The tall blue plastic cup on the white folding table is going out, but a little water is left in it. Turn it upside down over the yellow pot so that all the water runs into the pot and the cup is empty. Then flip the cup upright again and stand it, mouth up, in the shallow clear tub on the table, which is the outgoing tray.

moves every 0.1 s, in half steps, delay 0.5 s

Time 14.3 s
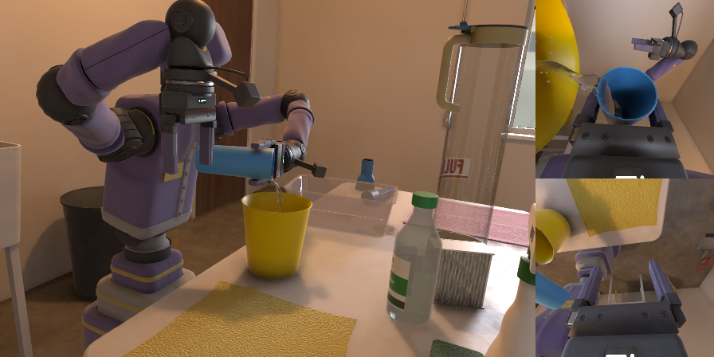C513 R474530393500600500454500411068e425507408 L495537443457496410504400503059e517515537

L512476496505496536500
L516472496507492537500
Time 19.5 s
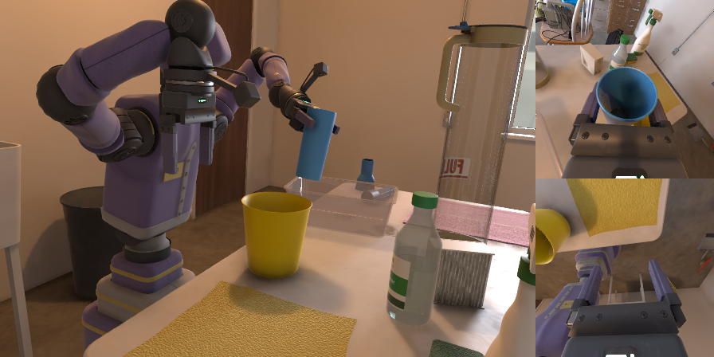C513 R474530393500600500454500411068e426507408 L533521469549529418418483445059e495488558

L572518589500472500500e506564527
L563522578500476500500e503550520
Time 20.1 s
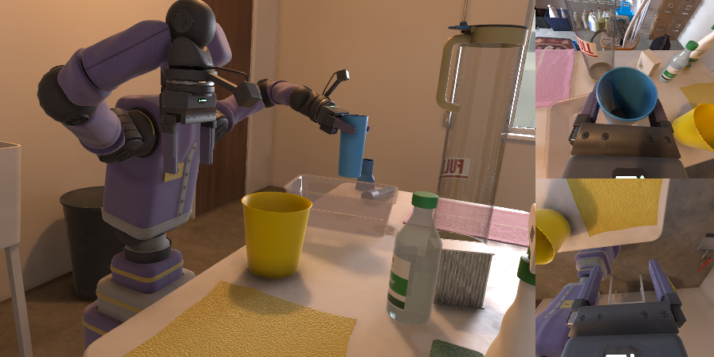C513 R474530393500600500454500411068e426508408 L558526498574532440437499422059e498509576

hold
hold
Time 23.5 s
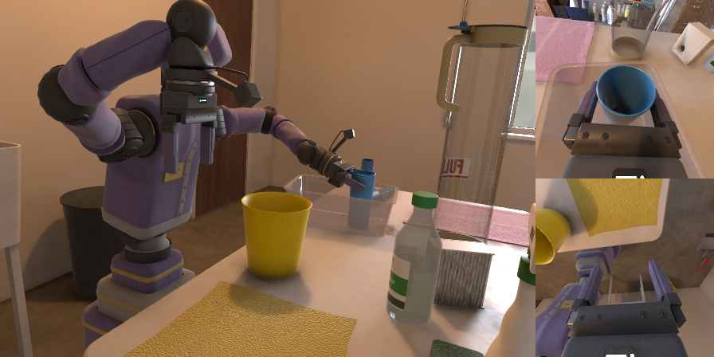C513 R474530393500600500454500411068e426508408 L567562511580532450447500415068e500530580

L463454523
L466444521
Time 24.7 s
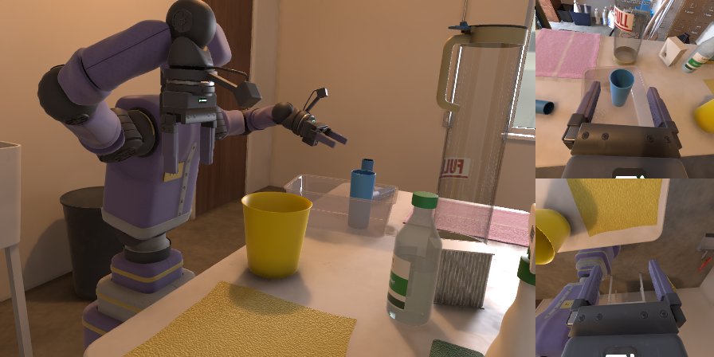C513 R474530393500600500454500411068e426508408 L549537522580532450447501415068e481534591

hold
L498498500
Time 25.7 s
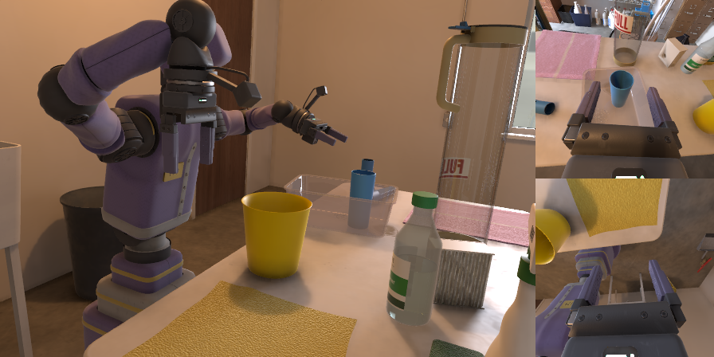C513 R474530393500600500454500411068e426508408 L549536522580532450447500415068e481534591

hold
hold
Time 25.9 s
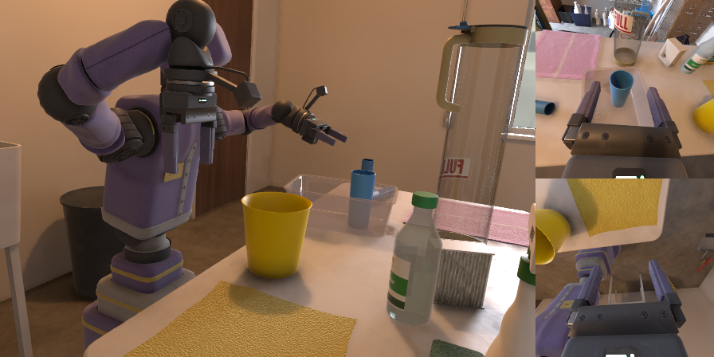C513 R474530393500600500454500411068e426508408 L549536522580532450447500415068e481534591

hold
hold
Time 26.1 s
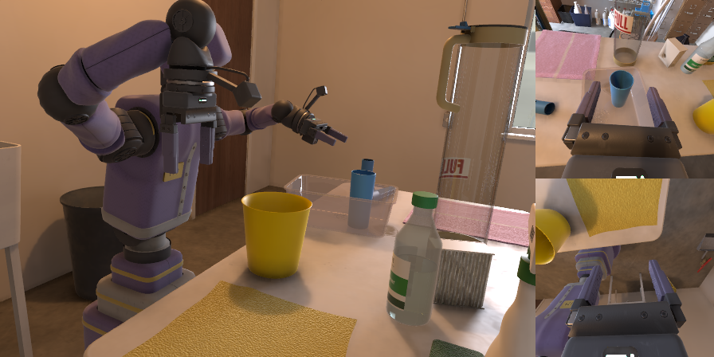C513 R474530393500600500454500411068e426508408 L549536522580532450447500415068e481534591

hold
hold
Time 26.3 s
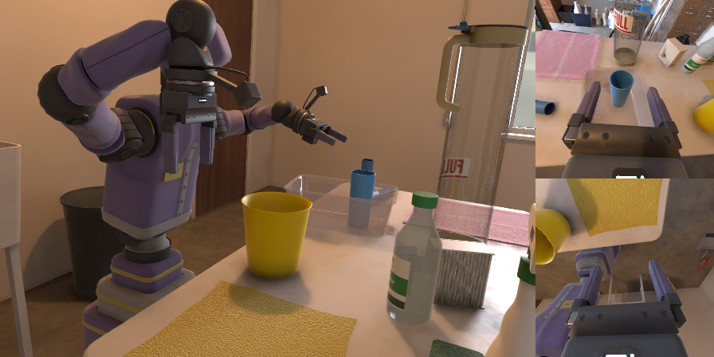C513 R474530393500600500454500411068e426508408 L549536522580532450447500415068e481534591

hold
hold
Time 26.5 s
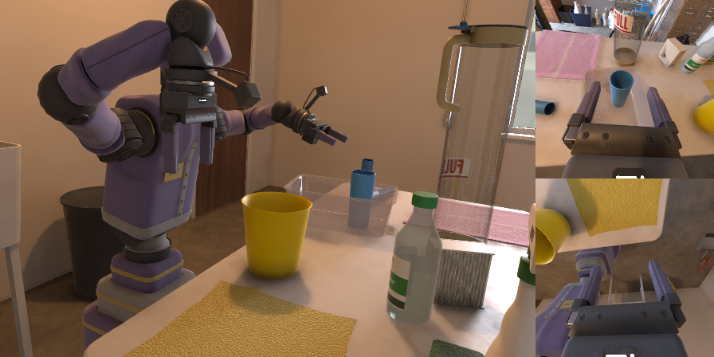C513 R474530393500600500454500411068e426508408 L549536522580532450447500415068e481534591

hold
hold
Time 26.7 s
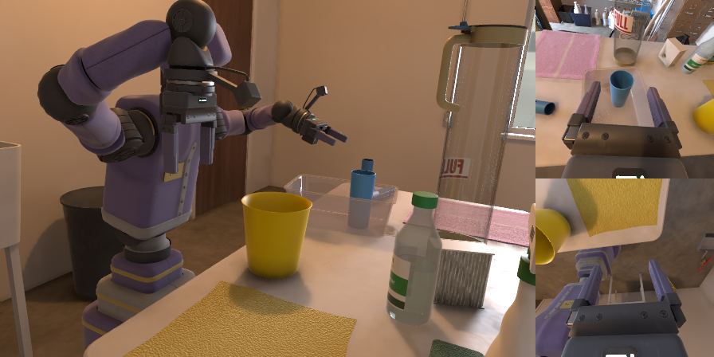C513 R474530393500600500454500411068e426508408 L549536522580532450447500415068e481534591

hold
hold
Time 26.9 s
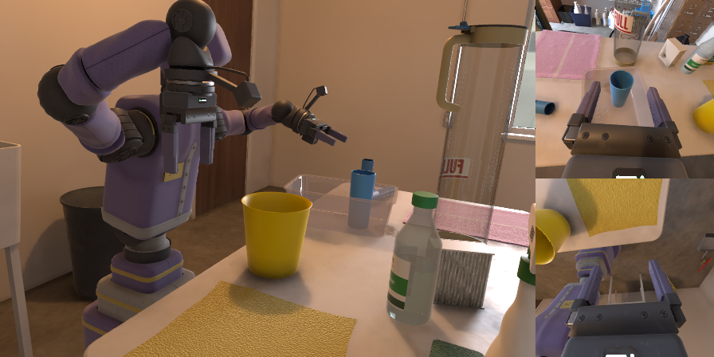C513 R474530393500600500454500411068e426508408 L549536522580532450447500415068e481534591

done
